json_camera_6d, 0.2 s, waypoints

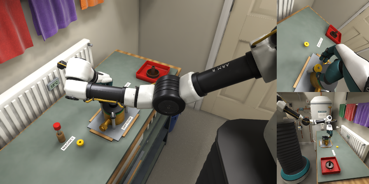R -162 5 893, -1 74 67, 49 -58 65, 36, tips 14 20 124, 24 72 125, 6 72 125, -10 41 60, -22 40 55. Base. Camera 756, 2 -74 -67
{"arm": {"position": [-0.162, 0.005, 0.893], "rotation": [-0.873, -0.338, 0.351, 0.487, -0.584, 0.649], "gripper": 0.036, "thumb": [0.014, 0.020, 0.124], "index": [0.024, 0.072, 0.125], "middle": [0.006, 0.072, 0.125], "ring": [-0.010, 0.041, 0.060], "little": [-0.022, 0.040, 0.055]}, "base": [0.000, 0.000, 0.000]}

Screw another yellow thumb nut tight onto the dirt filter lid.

{"arm": {"position": [-0.163, -0.019, 0.908], "rotation": [-0.972, -0.169, 0.166, 0.236, -0.653, 0.719], "gripper": 0.036, "thumb": [0.015, 0.021, 0.124], "index": [0.024, 0.072, 0.126], "middle": [0.006, 0.072, 0.126], "ring": [-0.010, 0.042, 0.063], "little": [-0.022, 0.040, 0.058]}, "base": [0.000, 0.000, 0.000]}
